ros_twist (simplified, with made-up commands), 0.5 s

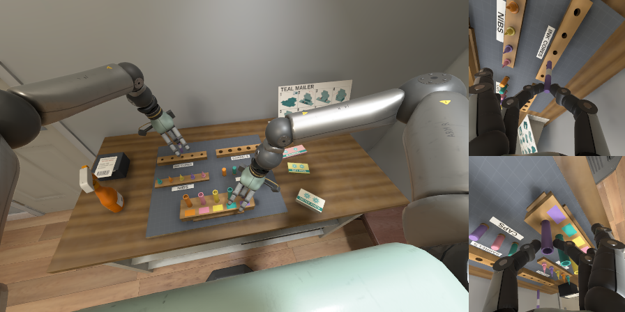R 434 -107 125, 12 23 -97, -81 58 4, 18, tips 0 -19 145, 23 78 145, 0 17 146, -23 78 146. L 693 145 184, 5 -26 -96, 94 34 -4, 6, tips 0 13 144, 23 -89 140, 0 -11 146, -23 -86 141. Base. Camera 132 -14 713, 62 -11 -78, -17 -98 0

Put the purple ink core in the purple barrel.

right_twist: {linear: {x: 0.010, y: -0.003, z: 0.050}, angular: {x: -0.02, y: 0.01, z: 0.02}}
right_gripper: {position: 0.036}
right_thumb: {thumb_x: 0.000, thumb_y: -0.014, thumb_z: 0.000}
right_index: {index_x: 0.000, index_y: 0.047, index_z: -0.031}
right_middle: {middle_x: 0.000, middle_y: 0.012, middle_z: 0.000}
right_ring: {ring_x: 0.000, ring_y: 0.048, ring_z: -0.031}
left_twist: {linear: {x: -0.149, y: -0.143, z: 0.046}, angular: {x: 0.00, y: 0.00, z: 0.00}}
left_gripper: {position: 0.000}
left_thumb: {thumb_x: 0.000, thumb_y: 0.000, thumb_z: 0.000}
left_index: {index_x: 0.000, index_y: 0.010, index_z: 0.004}
left_middle: {middle_x: 0.000, middle_y: 0.000, middle_z: 0.000}
left_ring: {ring_x: 0.000, ring_y: 0.007, ring_z: 0.002}
cmd_vel: {linear: {x: 0.000, y: 0.000}, angular: {z: 0.000}}
